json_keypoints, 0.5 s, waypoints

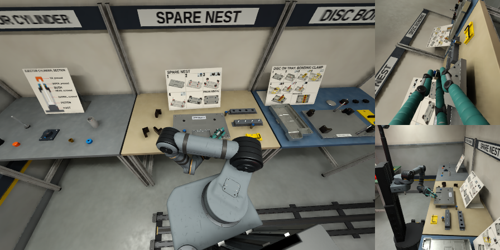R 420 -195 107, 53 -85 1, -73 -46 -51, 22. Base. Head -17 52. Camera 13 147 786, 59 -18 -78, -29 -96 0
{"arm": {"points": [356.9, -92.5, 105.6, 435.5, -184.8, 118.0, 404.6, -204.2, 96.4]}, "base": [0.0, 0.0, 0.000], "head": [-0.291, 0.901]}

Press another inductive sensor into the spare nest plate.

{"arm": {"points": [357.4, -91.9, 100.6, 427.9, -189.4, 106.3, 412.9, -198.7, 95.9]}, "base": [-0.1, 0.1, 0.000], "head": [-0.294, 0.895]}
